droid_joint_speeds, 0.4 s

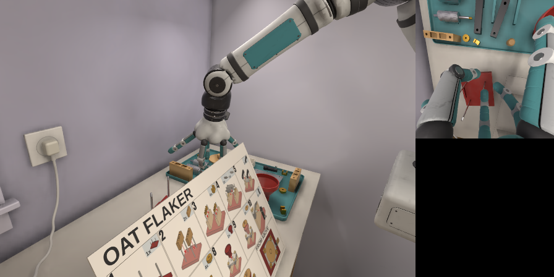R joints -28 30 98 -12 46 -107, 589 244 943, 16 -8 -98, -78 59 -18, 36, tips 0 -27 147, 113 -37 129, 15 21 148, -16 21 148, -112 -37 130. Torso joints 661. Base. Camera 166 722 1259, 62 -70 -36, -73 -68 4

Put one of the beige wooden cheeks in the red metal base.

[0.26, -0.31, 0.49, 0.12, -0.15, 0.93, 0.76, 0.000, 0.000, 0.000, 0.000, 0.000, 0.000, -0.002, -0.004, -0.004, 0.004, -0.004, -0.003, 0.000, 0.000, 0.000, 0.000, 0.000, 0.000, 0.000]
